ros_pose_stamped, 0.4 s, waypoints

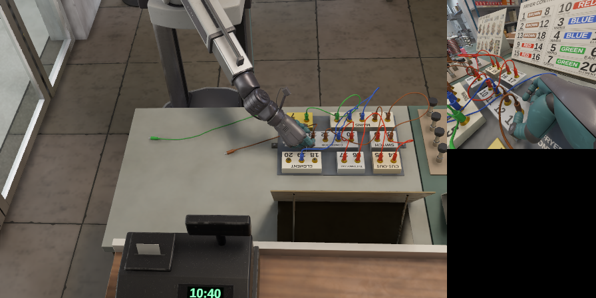R 550 499 44, -36 61 -71, 89 45 -6, 10, tips 18 27 104, 17 69 105, 7 35 83, -8 30 74, -18 32 67. Base. Camera 1809 494 1484, -63 -15 -76, -13 99 -9
pose: {position: {x: 0.5496, y: 0.4991, z: 0.0436}, orientation: {x: -0.492, y: -0.783, z: -0.174, w: 0.339}}
gripper: {position: 0.0100}
thumb: {thumb_x: 0.0178, thumb_y: 0.0266, thumb_z: 0.1040}
index: {index_x: 0.0175, index_y: 0.0686, index_z: 0.1054}
middle: {middle_x: 0.0068, middle_y: 0.0345, middle_z: 0.0828}
ring: {ring_x: -0.0082, ring_y: 0.0297, ring_z: 0.0738}
little: {little_x: -0.0183, little_y: 0.0316, little_z: 0.0674}
base: {forward: 0.0000, left: 0.0000, turn_left: 0.000}

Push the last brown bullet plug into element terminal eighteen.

pose: {position: {x: 0.5617, y: 0.4775, z: 0.1194}, orientation: {x: -0.488, y: -0.801, z: -0.197, w: 0.286}}
gripper: {position: 0.0126}
thumb: {thumb_x: 0.0179, thumb_y: 0.0252, thumb_z: 0.1036}
index: {index_x: 0.0175, index_y: 0.0695, index_z: 0.1052}
middle: {middle_x: 0.0061, middle_y: 0.0365, middle_z: 0.0865}
ring: {ring_x: -0.0087, ring_y: 0.0307, ring_z: 0.0768}
little: {little_x: -0.0177, little_y: 0.0318, little_z: 0.0702}
base: {forward: 0.0001, left: 0.0001, turn_left: 0.000}
